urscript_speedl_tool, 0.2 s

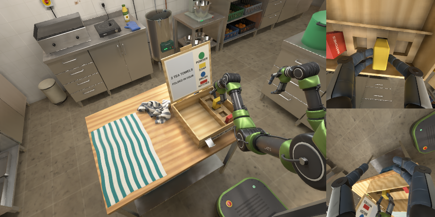R 609 746 740, -10 98 18, 2 19 -98, 55, tips 0 -37 146, 12 36 147, -12 36 147. L 289 837 747, 4 100 -2, -47 4 88, 27, tips 0 22 145, 12 -22 146, -12 -23 146. Base. Camera 952, -8 76 64, 99 11 0

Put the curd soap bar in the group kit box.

speedl(in_tool([0.000, 0.000, 0.000, 0.00, 0.00, 0.00]), a=5) # right
rq_move(142) # right
set_thumb([0.000, 0.000, 0.000]) # right
set_index([0.000, 0.000, 0.000]) # right
set_middle([0.000, 0.000, 0.000]) # right
speedl(in_tool([-0.001, -0.001, 0.028, 0.00, 0.00, 0.00]), a=5) # left
rq_move(230) # left
set_thumb([0.000, 0.000, 0.000]) # left
set_index([0.000, 0.000, 0.000]) # left
set_middle([0.000, 0.000, 0.000]) # left
set_base([0.000, 0.000, 0.00])
